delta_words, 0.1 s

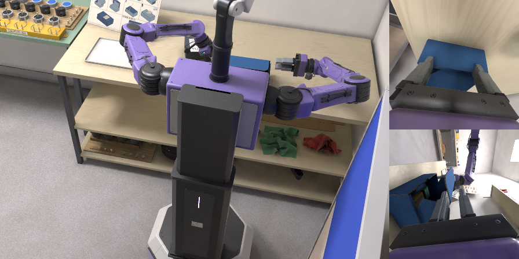R 420 1149 1576, -99 5 15, -7 -99 -9, 24. L 150 1256 1698, 48 87 -9, 17 0 99, 88. Base. Camera 2081, 3 71 71, 100 -4 0

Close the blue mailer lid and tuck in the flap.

R left 1 up 35 away 1 tipaway 3 ccw 7 tipright 13 open 26 L left 1 down 11 tipleft 1 open 1 B500500500
